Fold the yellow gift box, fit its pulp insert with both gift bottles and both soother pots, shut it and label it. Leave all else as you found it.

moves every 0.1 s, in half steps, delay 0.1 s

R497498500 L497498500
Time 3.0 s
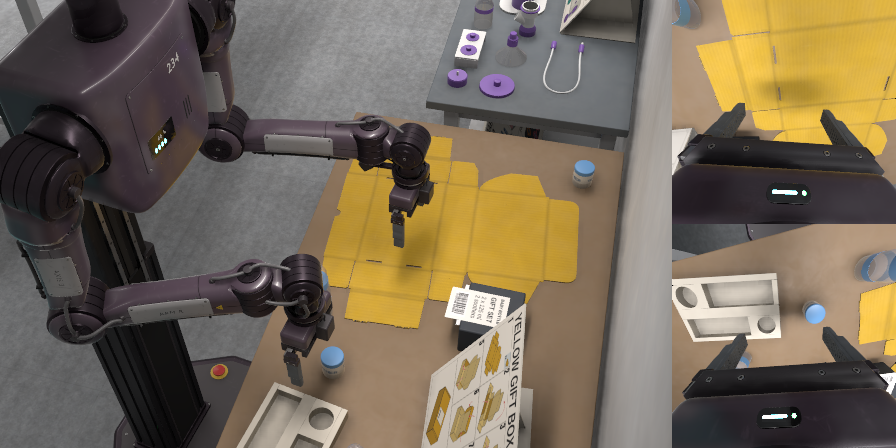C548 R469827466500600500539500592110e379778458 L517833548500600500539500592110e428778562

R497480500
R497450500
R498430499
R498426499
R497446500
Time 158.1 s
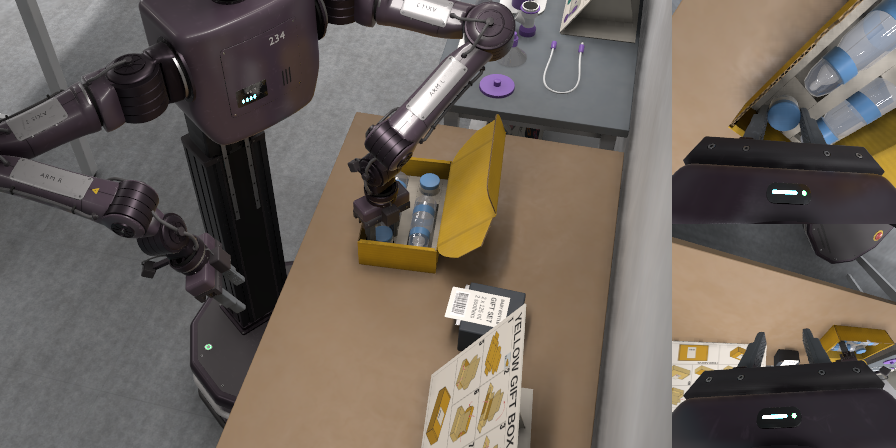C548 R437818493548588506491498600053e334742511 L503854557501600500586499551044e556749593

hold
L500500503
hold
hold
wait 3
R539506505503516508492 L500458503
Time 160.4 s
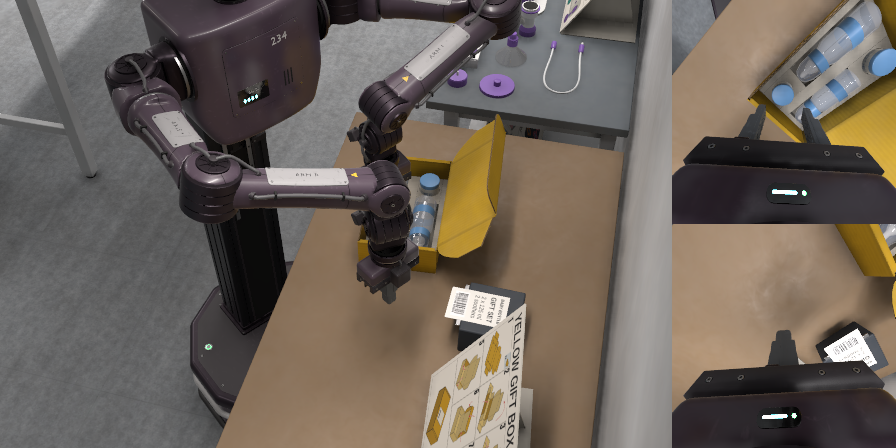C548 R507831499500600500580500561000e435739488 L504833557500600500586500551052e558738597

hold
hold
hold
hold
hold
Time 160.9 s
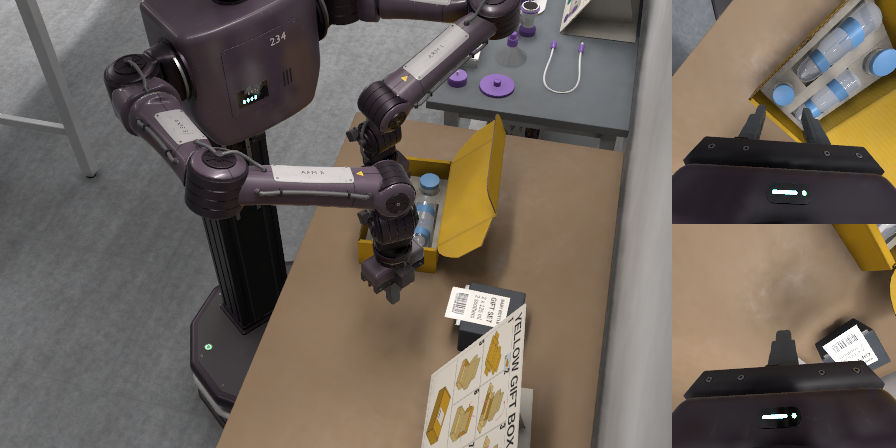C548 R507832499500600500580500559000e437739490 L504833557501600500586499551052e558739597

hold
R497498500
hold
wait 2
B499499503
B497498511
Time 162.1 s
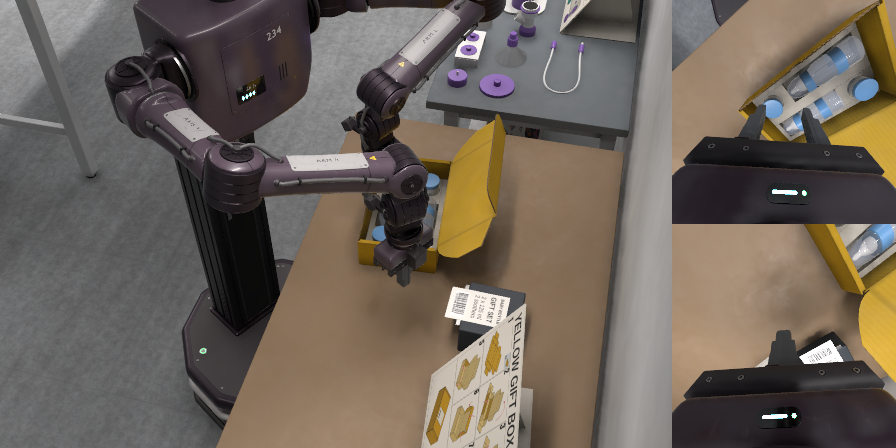C548 R513831511500600500572500569000e443739493 L503833568500600500579500561052e553739612

R497500500 B479486568
B478485573
B477485576
B477484576
B477485574
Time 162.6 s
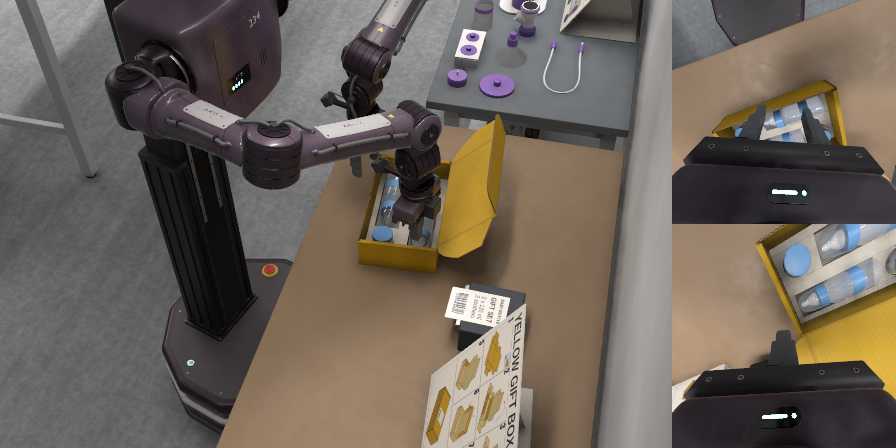C548 R520832541500600500551500586000e458739504 L495833593500600500560500580052e532739648

B479485571
B480487566
B482488559
B485490550
B488492540
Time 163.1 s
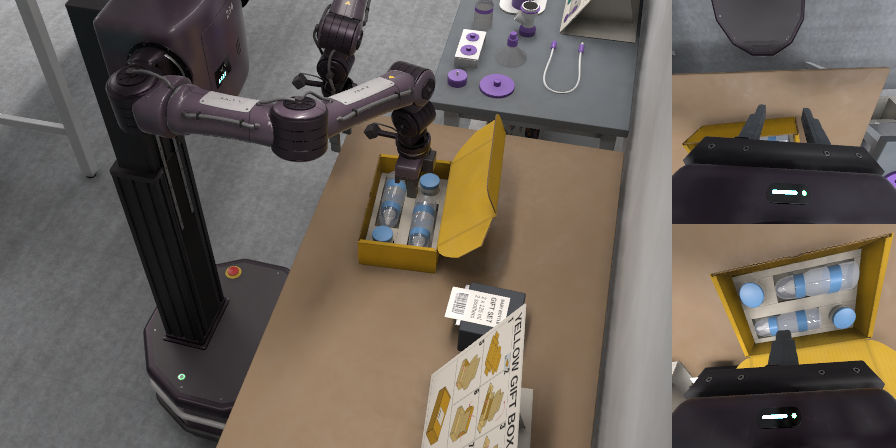C548 R519832568500600500528500596000e469739518 L481833613500600500538500593052e503739676

B491494529
B494496518
hold
hold
hold
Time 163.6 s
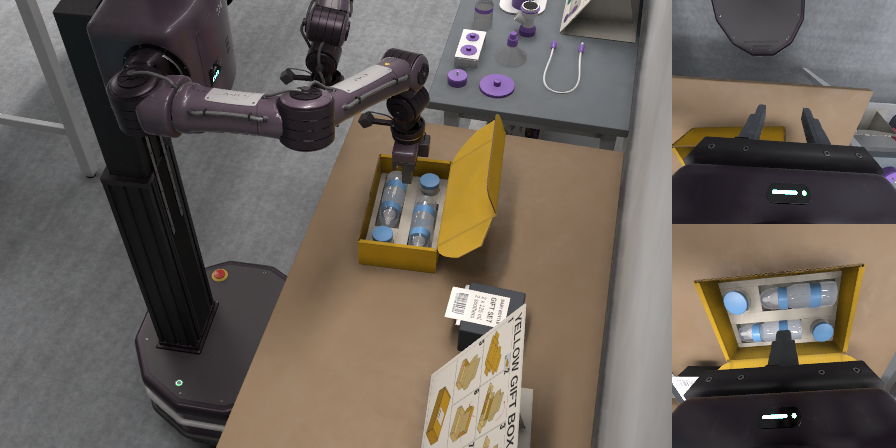C548 R518832577500600500520500598000e472739524 L476833618500600500530500595052e490739684

hold
hold
R496502499 L502498501498504499495
R494526498 L534498516491520492500
R493548496 L566500534485536484491
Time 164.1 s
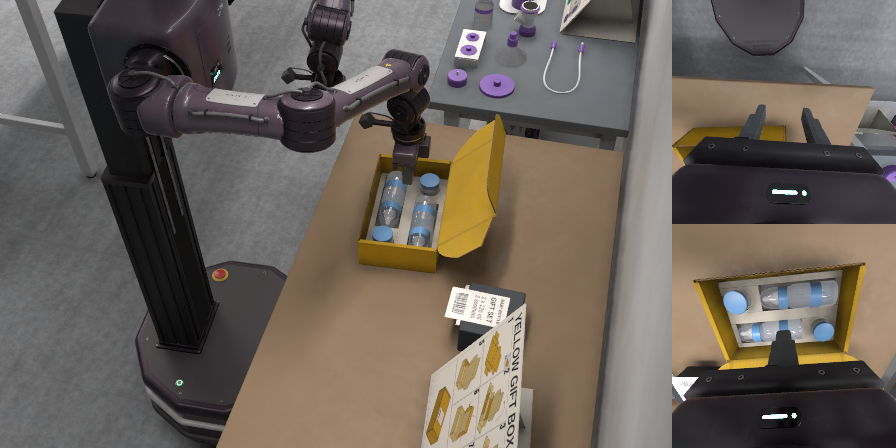C548 R518833577500600500520500598000e472739524 L478833618501600499534501594052e490739685

R494536498 L579500543482544481500
L582498543479546482487
R496498499 L581496541480548480500
L578496539480548480496
L578496536480548480500
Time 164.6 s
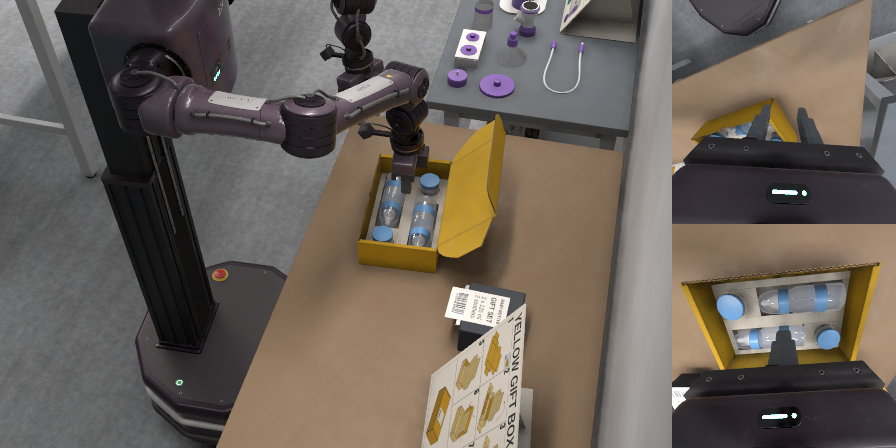C548 R517839576500600500520500598000e472743524 L500833630513597477570507571034e471740710

L579496537480548480496
L578496539480548480500
L571496538482544481500e488498511
L541496523489526488500e500496500
L512496505497508495500
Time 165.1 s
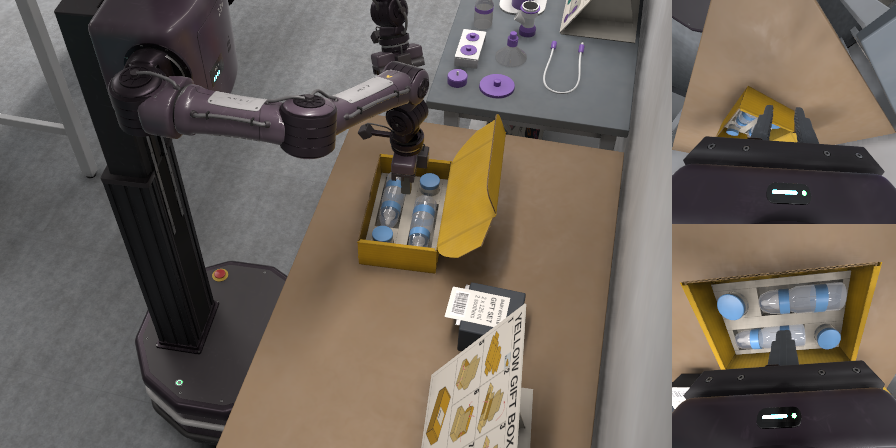C548 R517839576500600500520500598000e472743524 L521833641514588455594503535031e460741718

L497498497
hold
hold
L498498499
L498498496
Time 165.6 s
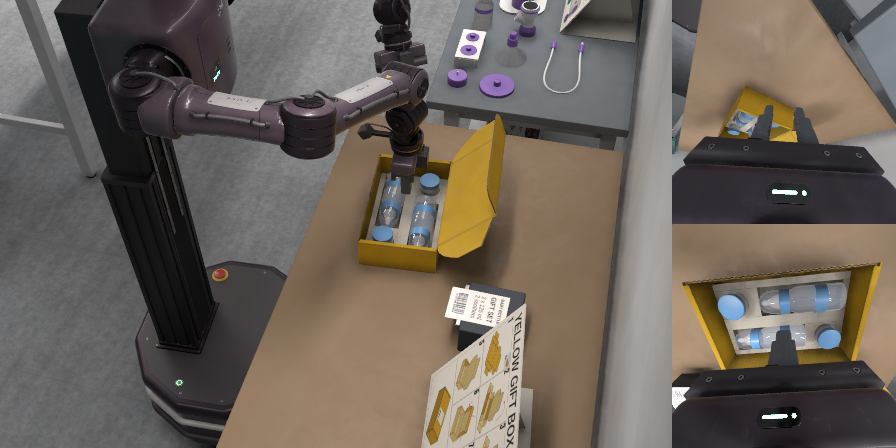C548 R517839576500600500520500598000e472743524 L522832641515588454594502534031e459741718

hold
hold
L497498497
L497498497
hold
R501476496498496499510 L489502482500486497500
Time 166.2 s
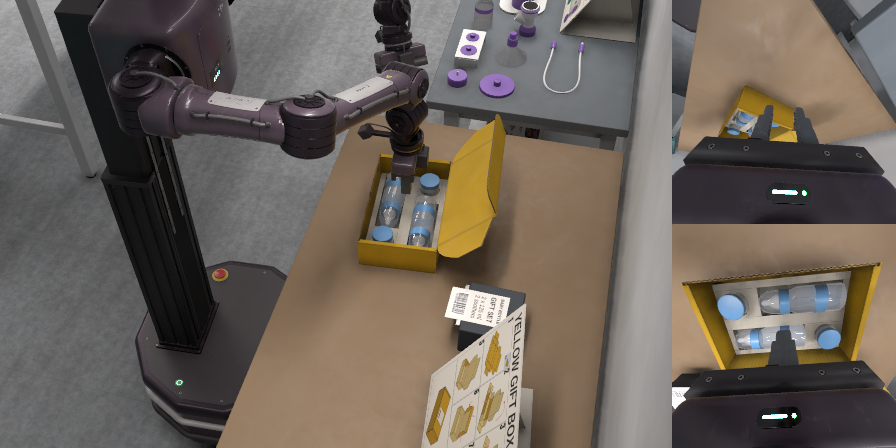C548 R517839576500600500520500598000e472743524 L522832640515588454594502534031e460741718

R507432492497488497507e500456500 L476508455495458493500
R511402491497484497509e496418505 L465510437494440489500
R511394491497482497500e494412513 L459508432492434488500
R512396489497482497512e488416516 L460510433492432488500
R513398488496482499500e483414522 L462512435492432488500
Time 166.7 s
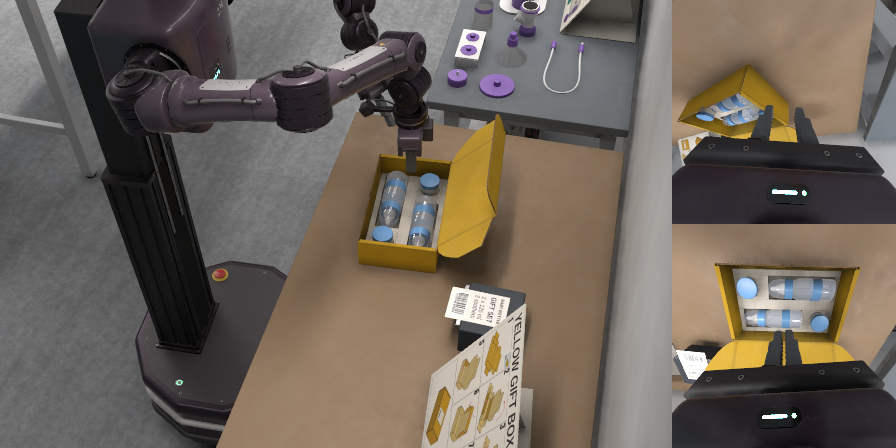C548 R520818575502600498508502600004e470728524 L514835626541583463569498572031e460744718

R516408488496480499519e482426524 L464510441492440491500
R518426489494478498500e485446524 L470506452494450492500
R515440489495478496500e485452527 L473506461497458492500e552570429
R517444486495474496513e485456524 L476504466497464492500e527598436
R526448483493464496500 L486500483497478495500
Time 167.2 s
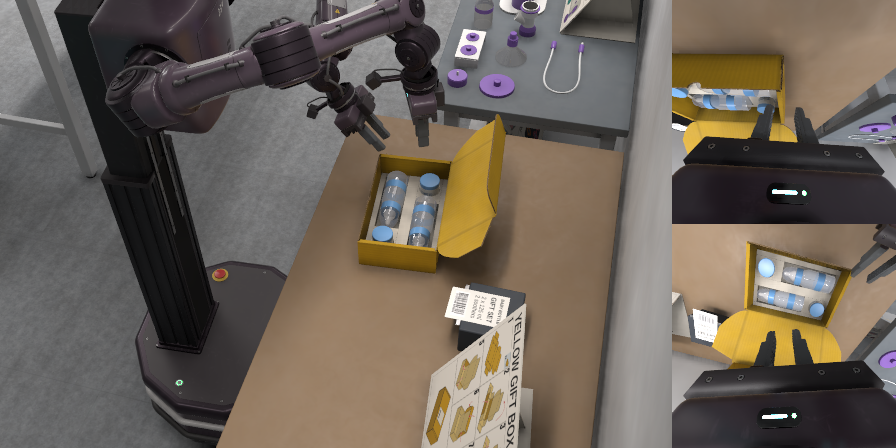C548 R525796571506600494487506599030e465709529 L506838613561578484527499596031e479755700

R535454478490454494513
R542470476488450492500 L500498500
R542484476488448492513
R541494475491448492500
R541498475491448492512
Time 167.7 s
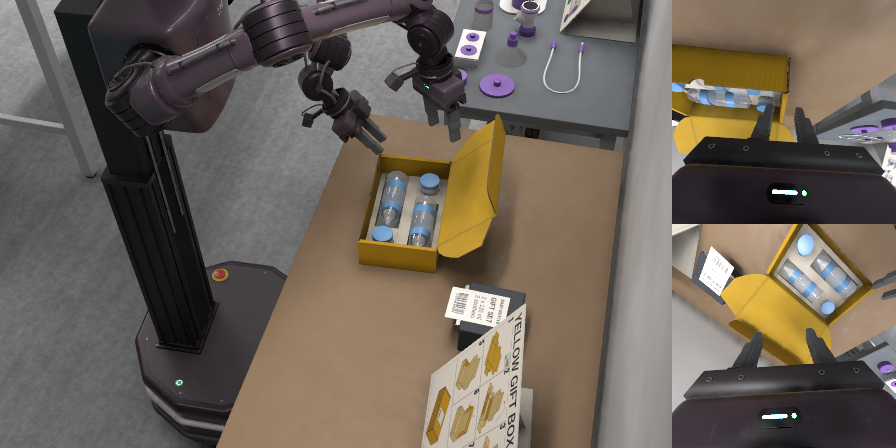C548 R536788566515598489446517582062e463702534 L505838611563576487520500598031e479764696

R541502475489448491500
R541508477488450492513e511522496
R541516477490450494500e517536486
R541528477490448494513e516534485
R541542477491448492500e517540483
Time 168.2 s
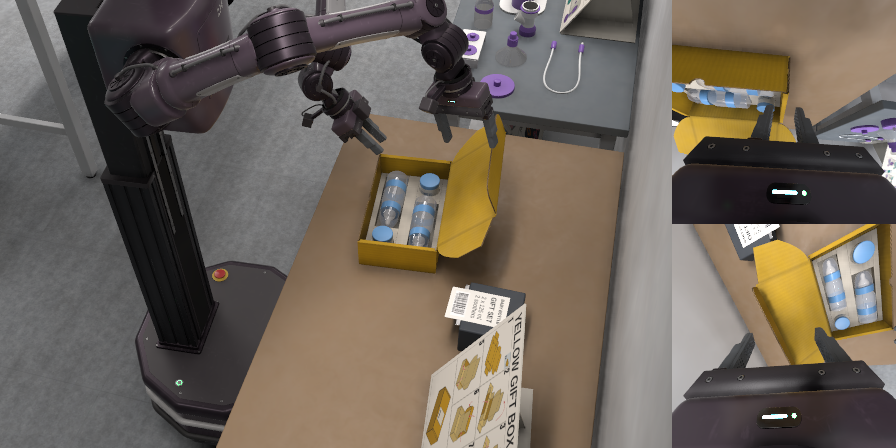C548 R549791560526596490415528545094e464705532 L505838611563576487520500598031e479764696

R536548481491454492500e517546483
R519530487494474495500e512534489
Re504512498
hold
R494498500500500500500
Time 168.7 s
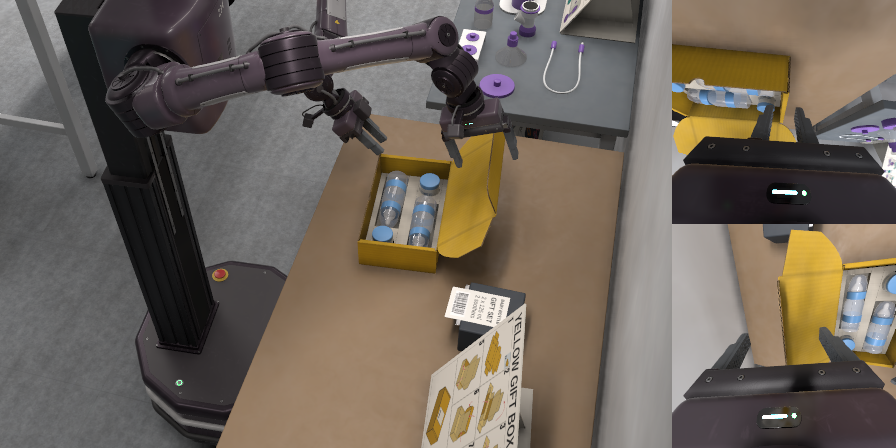C548 R555799556533594493408533519100e467713528 L505838611563576487520500598031e479764696

hold
R500508497 L503504497500500500495
R512538495500500497500e516538506 L519526493
R521568494501500496500e523562504 L535544491500500503492
R515584495 L539544492
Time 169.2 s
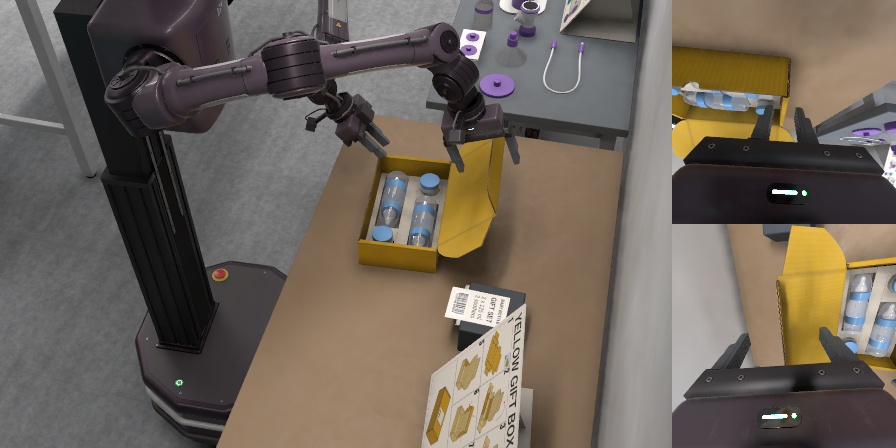C548 R557804556533594493408534519100e468716529 L508842611563577487520500598025e480763695

R504586495500500497500 L533538492500502500500
R496584499 L528534492
R492574501 L522528493
R493544499 L511518496
L503518503502500501497
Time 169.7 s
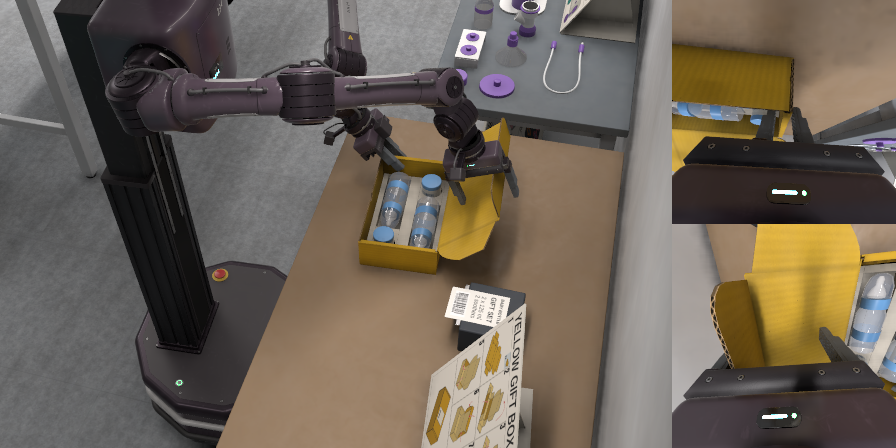C548 R558826556535594493408535519100e472730529 L517850608563576486521501598022e484761691

hold
L503518503504500501478
L502518504
hold
hold
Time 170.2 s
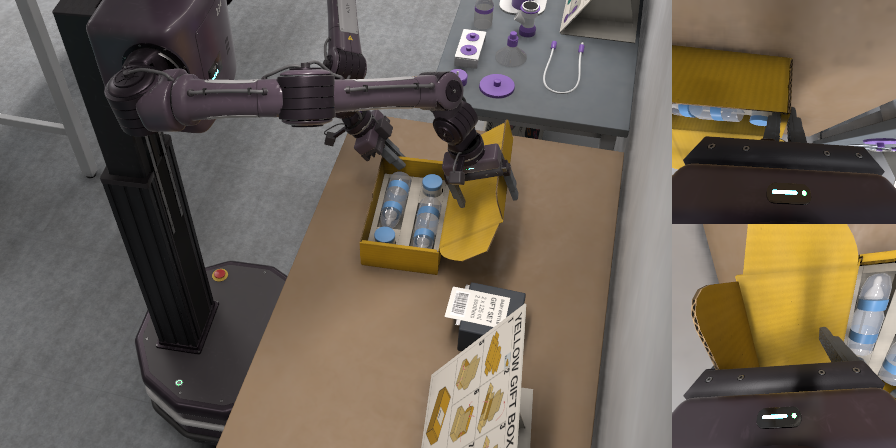C548 R558827556535593493409536519100e472732530 L517850609564576486521501598009e484761691

hold
hold
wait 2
R500500497
R501500496
hold
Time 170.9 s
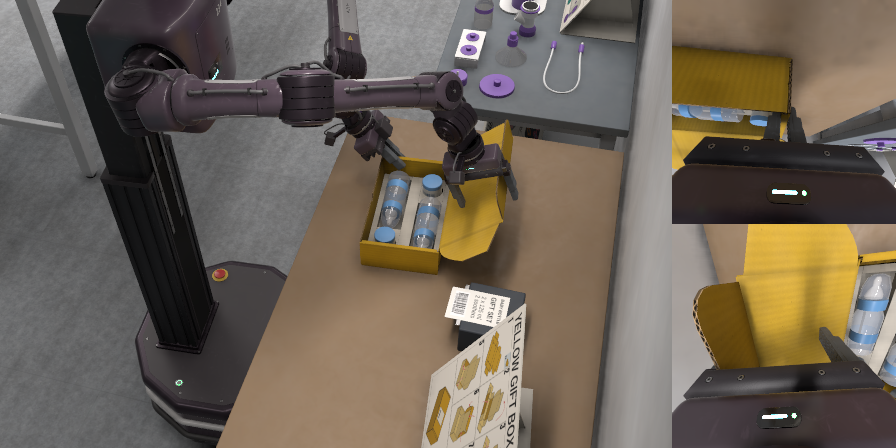C548 R558827556535593493409536519100e472732530 L517850609564576486521500598009e484761691

hold
R492496501
R461480508500500506500
R427464513502500513500e485456468
R409454516504498517500e481446464 Le506502490
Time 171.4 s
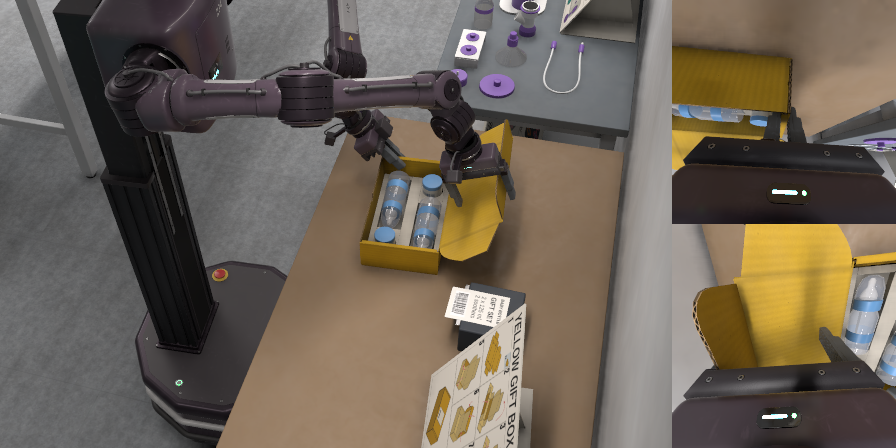C548 R555825556533594493408534519100e472730528 L517850609563576486521500598009e484761691

R398456517504498522500e479452469
R392466520505500528500
R391474521506500529500
R388484522506500532500
R389496520506500532500e490492484
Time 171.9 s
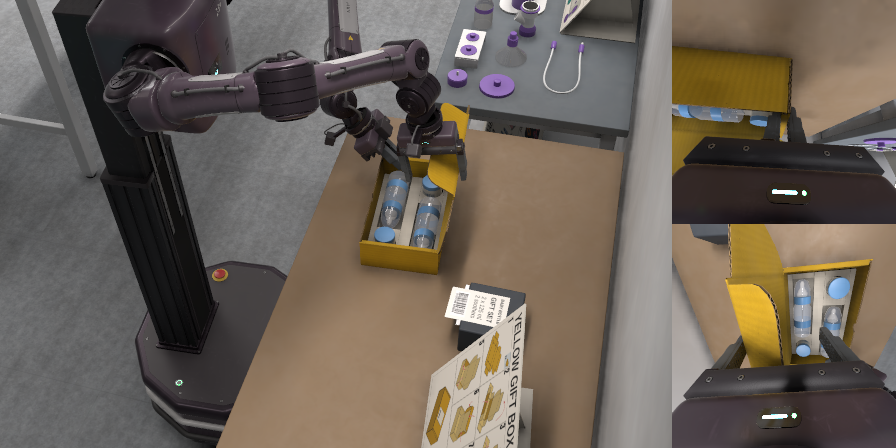C548 R528814562515599497403515520101e466718518 L517850609563576486521500598009e484760690

R395516520504500520500e492500479
R408530517
R444524509500500503500
R486506501
R533484492
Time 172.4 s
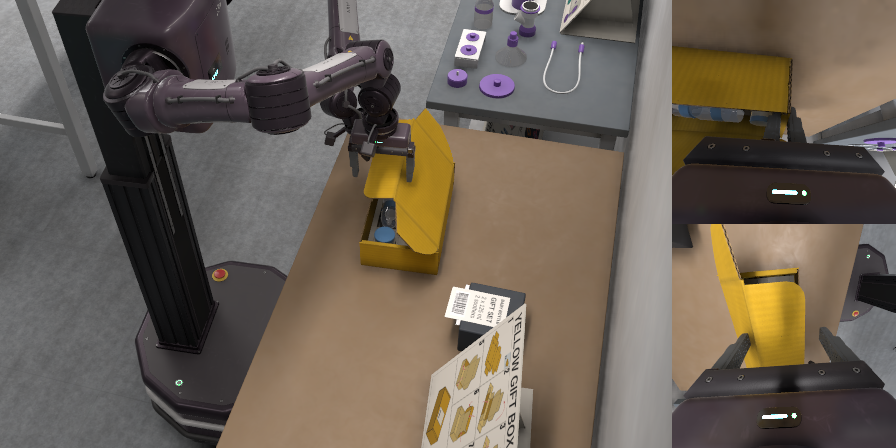C548 R504817566501600500402501520100e463718512 L517850609563576486521500598009e484760690

R570466487 L499516502502498501515
R581454483500500494500
R577446482498500487500
R568434483496500483500e494466522
R557428486496500483500
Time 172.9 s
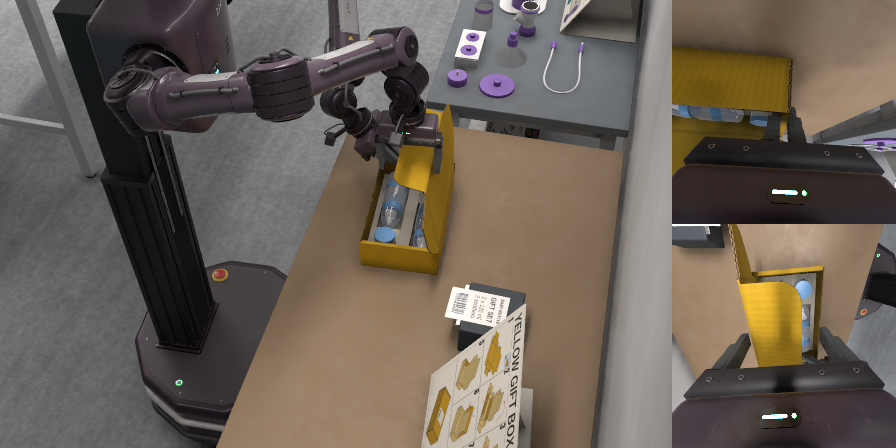C548 R520808563505600499402505520100e464715516 L517850609563576486521500598009e484760690

R531452492499500489500
R504482498
R496496499
R496500499498500499500
hold
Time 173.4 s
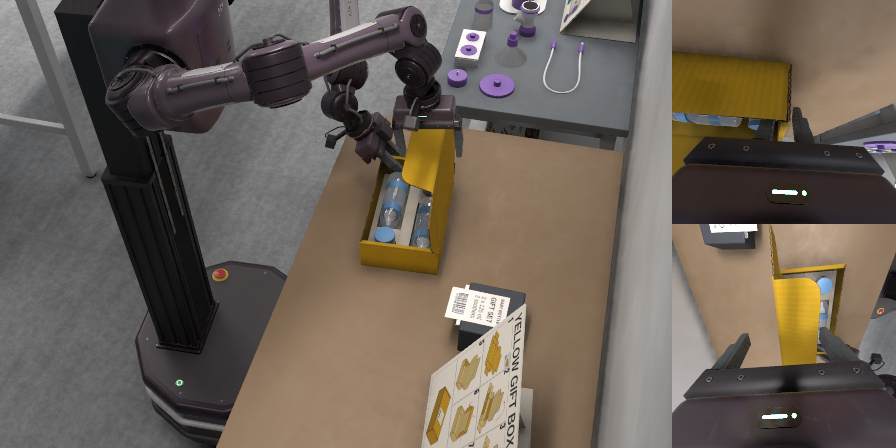C548 R528798562513599498403513520100e462709518 L517852609563577487521500598024e485761690

hold
hold
L498498499
hold
hold
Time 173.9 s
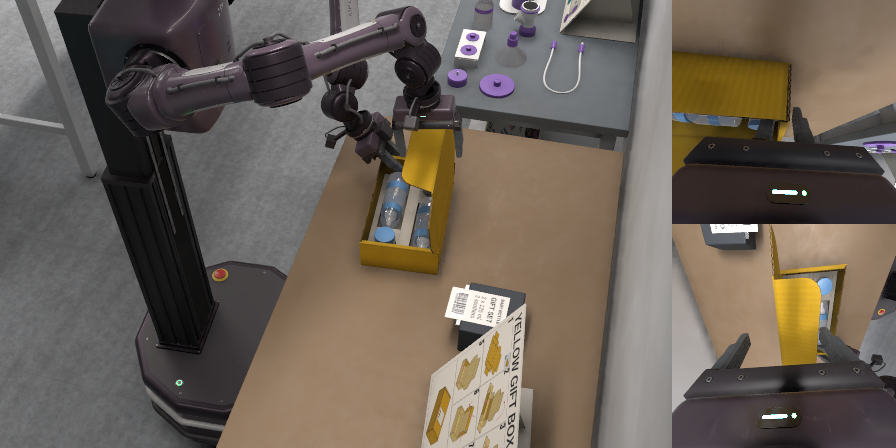C548 R528798562513599497403513520100e462709518 L517852609563577487521500598024e485761690

hold
L497500500
hold
R496498499
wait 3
R476484466503512500480
R456470432504524498460
R445464417504530498500 L496498499500500500500
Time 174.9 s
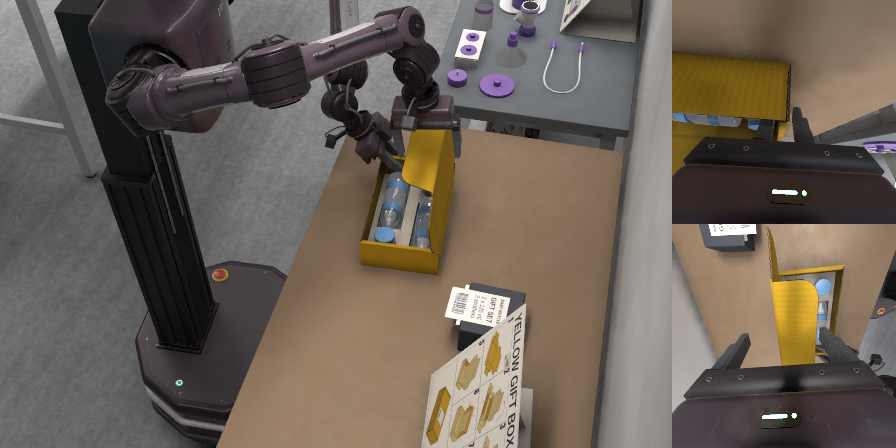C548 R527797559513599498404513524100e461709515 L517852609563577487520500598024e484761690

R444470422504532498460e447490433
R445494436507544495460e449502434
R447520454509556489460
R451546473512564486471 L500500500
R455562485513568485474
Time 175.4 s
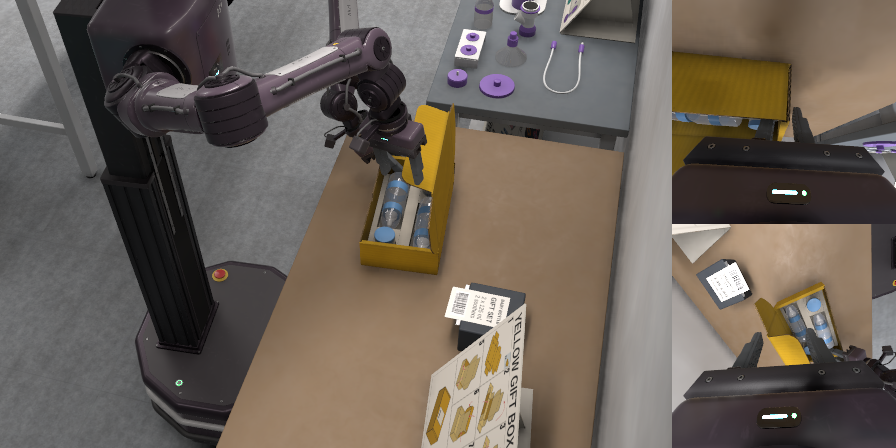C548 R512793540518598498421515559060e446709494 L517852609563577487520500598024e484761690

R457568492513570485500
R459572496513570485492e493540478 L500500500500500503503
R467580501512568486500e509538492 L510500498505500512500
R482586505511564488500e530544508 L521500497511498523506
R504588514508556491500e552544529 L528500498512496529500
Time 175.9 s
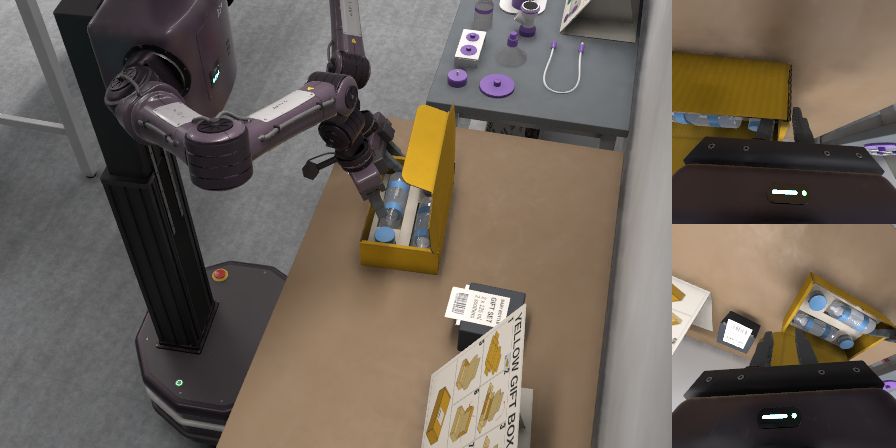C548 R501813538529595494476513596031e442721485 L518852608560579488521499598024e484762690

R521588521505546494500 L527500497513496530500
R527588527504540495500 L525500498513496530500
R527580527503536497500e551574545 L521498497513496527500
R515546516501522498500e529558525 L511496499508498518500
R502512504e508520507 L501496498503500505503
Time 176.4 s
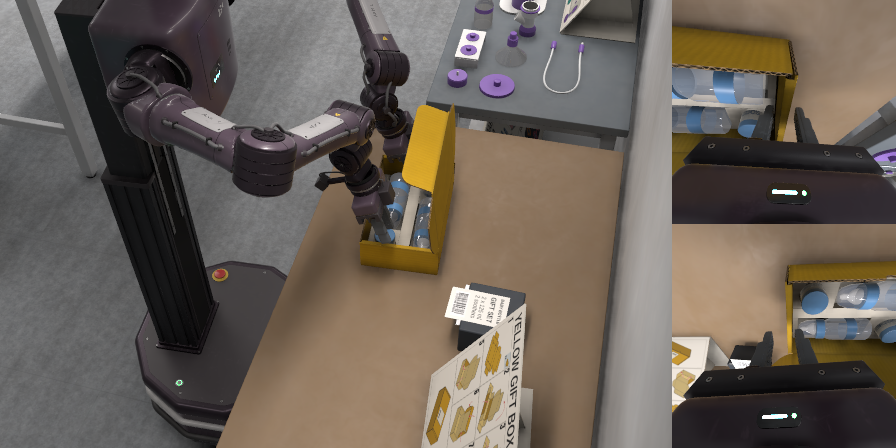C548 R507837543530594485521509597031e457736495 L526853608536593500519493598030e489765678

R497496500501500498500
R494498500 L494498500500500500500
hold
hold
hold
